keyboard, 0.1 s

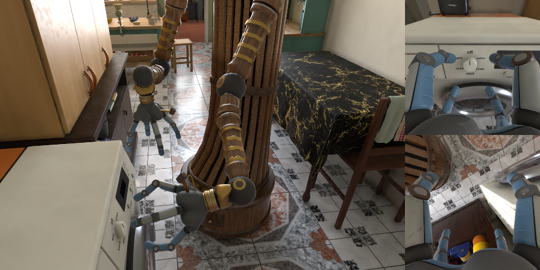R -209 627 988, 7 99 -12, -91 2 -42, 195, tips 0 -110 179, 109 0 179, 0 109 179, -109 0 179. L -163 601 533, -96 27 -13, -28 -68 67, 110, tips 0 65 179, 64 0 179, 0 -64 179, -65 0 179. Camera 1373, 0 52 86, 100 0 0

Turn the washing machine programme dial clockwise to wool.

L> a8 f2 s3 x19 thumb 0 -5 0 index -4 0 0 middle 0 4 0 ring 4 0 0
